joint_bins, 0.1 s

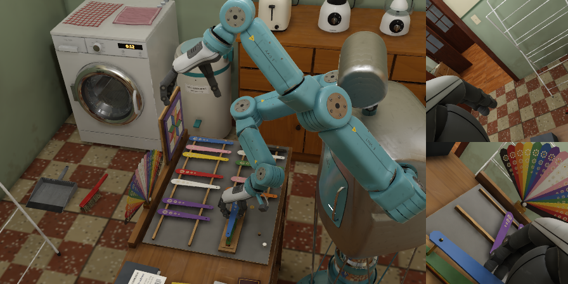R joints 76 18 -98 115 33 -107 117, 428 -65 79, 2 -5 -100, 92 -38 4, 18, tips 15 30 124, 24 62 125, 7 63 125. L joints 142 -14 -46 11 50 -105 22, 534 51 636, 0 0 -100, -100 0 0, 96, tips 15 12 123, 21 -106 124, 4 -106 125. Torso joints 312. Base. Camera 574 944 1225, -7 -77 -63, -99 12 -4

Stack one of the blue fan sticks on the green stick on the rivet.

126 129 127 128 124 131 130 9 128 128 128 128 128 128 128 128 128 128 128 128 128 128 128 128 255 128 128 128 128 128 128 128 128 128 128 128 128 128
